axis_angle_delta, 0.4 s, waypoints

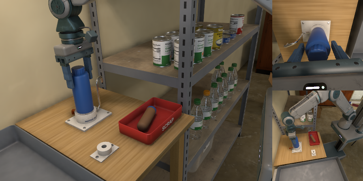R 691 83 151, -1 -1 -100, 7 100 -1, 72. Base. Camera 207 571 418, 45 -78 -43, -88 -48 -6

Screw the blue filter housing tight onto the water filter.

position: 0.0 0.0 -0.1; rotation: 0.19 -0.07 0.98 2.6; gripper: 3.2
base: 0.0 0.0 0.0
